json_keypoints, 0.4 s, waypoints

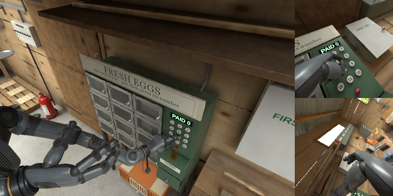R 513 -92 1622, 59 79 15, 80 -59 -7, 96, tips 17 -13 122, 29 106 124, 6 107 125, -18 107 121. L 801 200 1137, 77 29 -57, -53 -21 -82, 0, tips 35 -77 95, 30 -112 120, 6 -40 65, -13 -38 60. Camera 604 -358 1930, 11 77 -63, 99 -15 -2
{"right": {"points": [442.3, -186.6, 1603.5, 466.7, -57.5, 1625.9, 560.1, -125.8, 1617.6], "thumb": [16.8, -12.7, 121.9], "index": [29.1, 105.9, 123.5], "middle": [5.6, 107.0, 124.6], "ring": [-18.0, 106.8, 121.1]}, "left": {"points": [709.4, 164.7, 1205.6, 796.0, 197.5, 1128.7, 806.6, 201.8, 1145.1], "thumb": [35.3, -76.9, 94.8], "index": [29.7, -111.6, 120.1], "middle": [5.6, -40.0, 64.5], "ring": [-13.0, -37.6, 59.7]}}

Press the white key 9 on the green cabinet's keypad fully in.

{"right": {"points": [441.9, -190.3, 1603.6, 466.6, -61.3, 1626.1, 559.8, -129.9, 1617.8]}, "left": {"points": [738.7, 145.0, 1173.8, 825.2, 177.8, 1096.7, 835.9, 182.1, 1113.1], "thumb": [35.7, -77.3, 95.6], "index": [29.6, -111.1, 120.1], "middle": [5.6, -40.2, 65.1], "ring": [-12.8, -37.2, 59.8]}}
